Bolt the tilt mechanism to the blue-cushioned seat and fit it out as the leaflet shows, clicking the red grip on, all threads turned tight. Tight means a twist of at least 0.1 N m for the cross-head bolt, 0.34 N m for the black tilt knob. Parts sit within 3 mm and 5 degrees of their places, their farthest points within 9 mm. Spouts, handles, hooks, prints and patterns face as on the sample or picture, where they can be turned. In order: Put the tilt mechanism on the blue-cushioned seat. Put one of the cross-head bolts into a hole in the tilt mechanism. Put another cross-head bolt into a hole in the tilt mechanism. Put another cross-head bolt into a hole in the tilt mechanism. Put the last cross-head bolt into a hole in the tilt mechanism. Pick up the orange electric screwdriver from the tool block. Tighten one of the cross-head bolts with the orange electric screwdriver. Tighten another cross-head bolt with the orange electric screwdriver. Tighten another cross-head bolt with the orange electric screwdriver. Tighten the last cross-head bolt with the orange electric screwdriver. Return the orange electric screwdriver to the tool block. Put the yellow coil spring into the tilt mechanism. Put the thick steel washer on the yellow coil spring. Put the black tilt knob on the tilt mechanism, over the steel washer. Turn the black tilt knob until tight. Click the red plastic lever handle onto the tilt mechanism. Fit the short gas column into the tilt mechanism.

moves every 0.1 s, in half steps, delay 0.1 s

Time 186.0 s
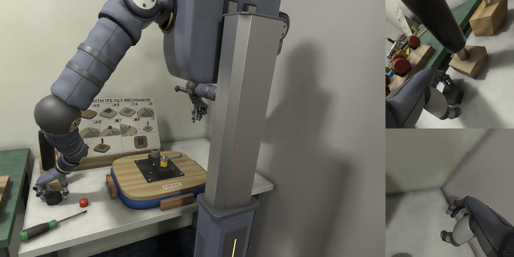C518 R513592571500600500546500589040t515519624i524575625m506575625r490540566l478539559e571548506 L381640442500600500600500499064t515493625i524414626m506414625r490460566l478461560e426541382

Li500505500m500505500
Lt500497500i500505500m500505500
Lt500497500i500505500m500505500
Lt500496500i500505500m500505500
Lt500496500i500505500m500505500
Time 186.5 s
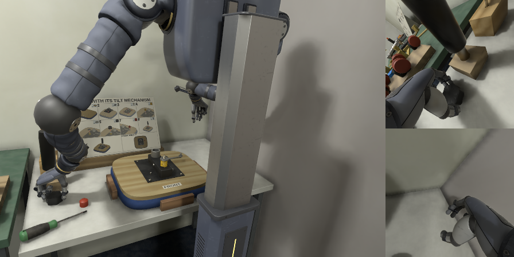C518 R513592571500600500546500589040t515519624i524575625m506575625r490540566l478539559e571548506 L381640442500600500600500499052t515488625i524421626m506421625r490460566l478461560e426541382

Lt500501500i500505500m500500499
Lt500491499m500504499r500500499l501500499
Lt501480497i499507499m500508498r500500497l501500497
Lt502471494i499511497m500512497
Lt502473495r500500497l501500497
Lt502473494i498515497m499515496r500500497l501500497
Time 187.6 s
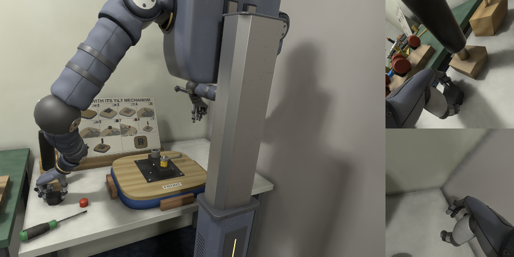C518 R513592571500600500546500589040t515519624i524575625m506575625r490540566l478539559e571548506 L381640442500600500600500499046t516485624i524425625m506424625r490460559l479461554e426541382

L500484500e488490493
L506466502
L518448507500504500500t501472494r500499499l500499499
L537442515500508500500
L559450523500510500500
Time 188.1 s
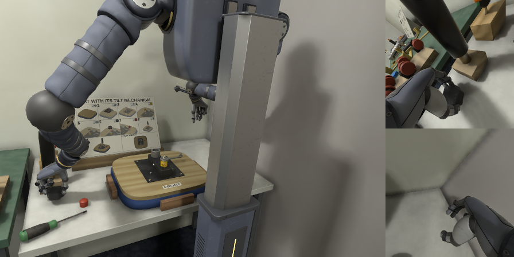C518 R513592571500600500546500589040t515519624i524575625m506575625r490540566l478539559e571548506 L382633443500600500600500498046t515486625i524425625m506424625r490459557l478460552e424538378

L577458530500514500500r499499499l500499499e507496485
L590464535498516499500e511504493
L595466539498518499500e518510497
L595468539500518500500e523514501
L596466538500518500500e525516505
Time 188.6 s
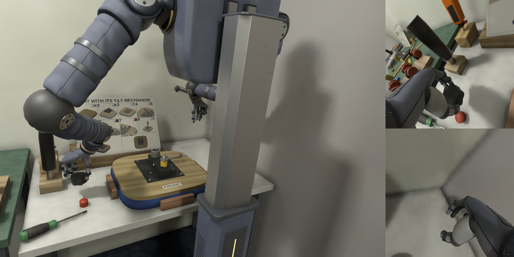C518 R513592571500600500546500589040t515519624i524575625m506575625r490540566l478539559e571548506 L404621451500600499599500484046t515486625i524425625m506424625r490458556l478458551e426538374

L597466539501518498500e526520509
L595466539501518498500e528522513
L595466539500518500500e533524517
L596466538500518500500e536526522
L596468538500518500500e536528525
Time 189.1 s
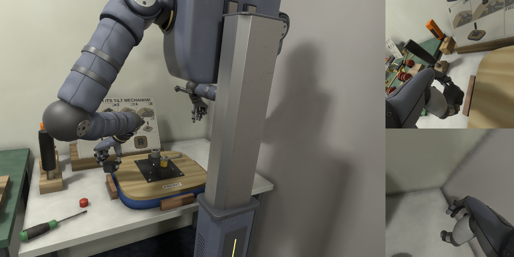C518 R513591571500600500546500589040t515519624i524575625m506575625r490540566l478539559e571548506 L430612462500600500594500467046t515486625i524425625m506424625r490458556l478458551e434543377

L596466538500518500500e538528529
L596466538500518500500
L595466539501518498500
L595466539500518497500
L592468537498518499500e542522543
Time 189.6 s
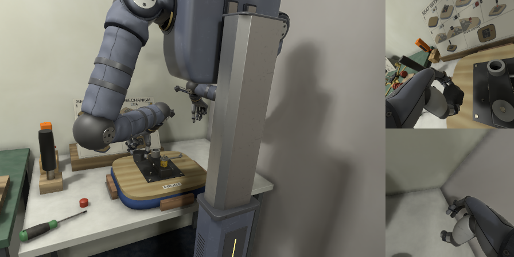C518 R513592571500600500546500589040t515519624i524575625m506575625r490540566l478539559e571548506 L457603472500600500587500451046t515486625i524425625m506424625r490458556l478458551e446551386

L584470533500518500500e540518543
L568482528500514500500e536514532
L549496520500508500500e526510524
L528508510501504498500
L510514503501502498500
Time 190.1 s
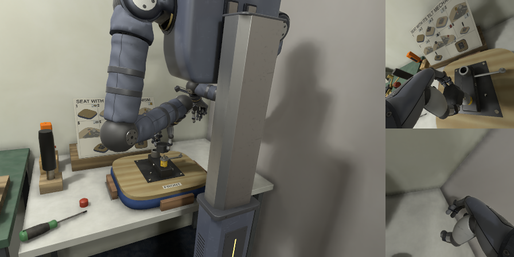C518 R513592571500600500546500589040t515519624i524575625m506575625r490540566l478539559e571548506 L477597481499600499580500440046t515486625i524425625m506424625r490458556l478458551e457556396

L503512500
L500506500
L500502500
hold
hold
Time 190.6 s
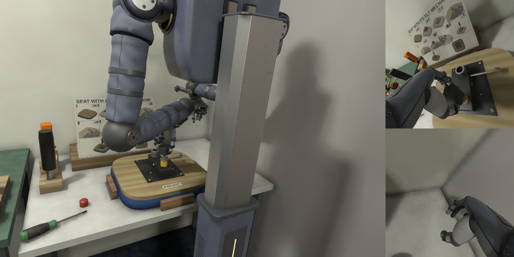C518 R513592571500600500546500589040t515519624i524575625m506575625r490540566l478539559e571548506 L479599481500600500579500439046t515486625i524425625m506424625r490458556l478458551e458556396

L498500499
L500504500
L499506502
L499508502
L500510500
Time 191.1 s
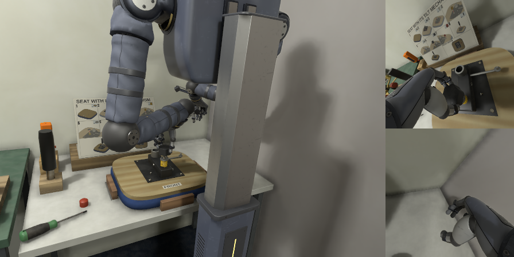C518 R513592571500600500546500589040t515519624i524575625m506575625r490540566l478539559e571548506 L479600481500600500579500439046t515486625i524425625m506424625r490458556l478458551e458556396

L500510500
L500508500
L500508500
L500508500t500472494m501514496r500499500
L501510498
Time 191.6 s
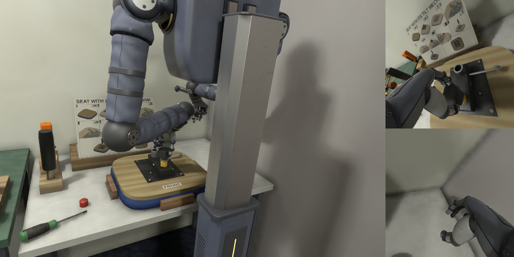C518 R513592571500600500546500589040t515519624i524575625m506575625r490540566l478539559e571548506 L479603481500600500579500439046t515486625i524425625m506424625r490458556l478458551e458556396

L501510498
L500508500
hold
hold
L500504500500536500500t504461488i497519495m499520493
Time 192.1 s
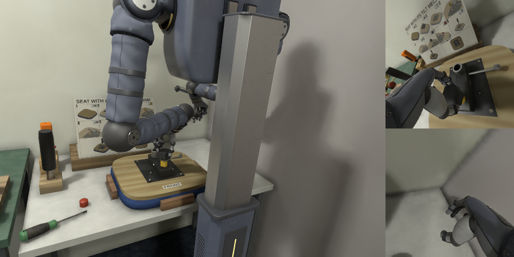C518 R513591571500600500546500589040t515519624i524575625m506575625r490540566l478539559e571548506 L479604481500600500579500439046t514485624i525426625m507424625r490457556l478458551e458556396

L502504501500572500500t505456485i497522494m499522492e404484491
L500504500500592500500t506455485m499523492
L500504500498602499500
L500504500498604499500e365450528
L502506501500604500500
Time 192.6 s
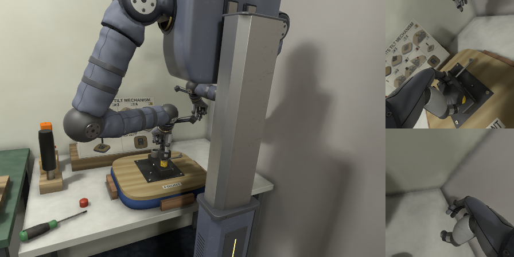C518 R513591571500600500546500589040t515519624i524575625m506575625r490540566l478539559e571548506 L479605482500600500518500402045t514485625i524426625m507425625r490457556l478458551e434550396

L503506500500606500500
L501504498500606497500e393428585
L501504498500600497500
L503506500498592499500
L501504498498586499500
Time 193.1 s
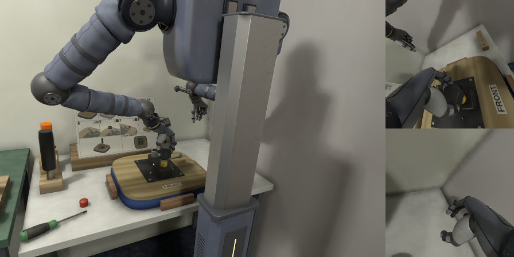C518 R513592571500600500546500589040t515519624i524575625m506575625r490540566l478539559e571548506 L479605481499600500429500429045t515486625i524427625m507425625r490457556l478458551e404533415

L501504498500578497500e470420631
L500506500500572497500
L500504500500570500500e508434616
L499506502500570500500
L499506502500572500500e526500544
